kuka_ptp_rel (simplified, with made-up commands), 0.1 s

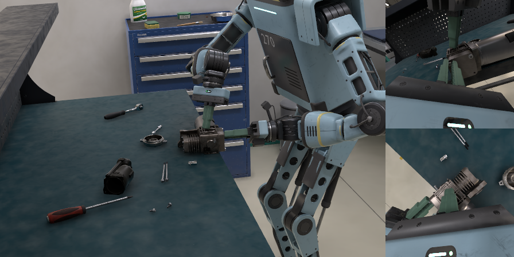R joints 67 1 -72 100 -147 90 36, 411 125 91, 31 30 -90, 72 -70 2, 0. L joints 8 45 -56 122 -86 -51 -108, 353 163 61, 97 -23 0, -19 -80 -56, 9. Torso joints 468. Base. Camera 959 1721 697, -28 -90 -34, -95 32 -5

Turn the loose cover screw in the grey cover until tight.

L: PTP_REL {A1 0.10, A2 0.02, A3 -0.13, A4 -0.26, A5 -0.63, A6 -0.08, A7 -7.58}
L: GRIP(18.8)
